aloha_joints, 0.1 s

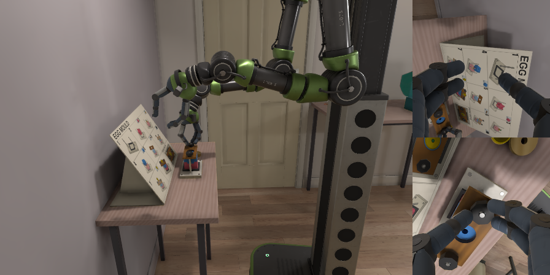R joints -14 2 84 24 -52 141, 512 -73 918, 1 0 -100, -71 -70 -1, 18, tips 0 -18 145, 12 16 146, -12 18 146. L joints 9 -20 127 15 -35 163, 508 268 1128, 55 4 -83, 83 -3 55, 39, tips 0 29 146, 12 -27 147, -12 -27 147. Torso joints 833. Camera 242 1057 1362, 16 -92 -35, -99 -16 -4
[0.163, -0.342, 2.218, 0.255, -0.609, 2.840, 0.31, 0.000, 0.029, 0.146, 0.012, -0.027, 0.147, -0.012, -0.027, 0.147, -0.251, 0.039, 1.467, 0.422, -0.916, 2.455, 0.14, 0.000, -0.018, 0.145, 0.012, 0.016, 0.146, -0.012, 0.018, 0.146, 0.833]

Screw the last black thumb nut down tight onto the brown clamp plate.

[0.164, -0.343, 2.218, 0.255, -0.610, 2.840, 0.31, 0.000, 0.029, 0.146, 0.012, -0.028, 0.147, -0.012, -0.028, 0.147, -0.249, 0.040, 1.451, 0.430, -0.907, 2.441, 0.18, 0.000, -0.021, 0.145, 0.012, 0.018, 0.146, -0.012, 0.021, 0.146, 0.833]
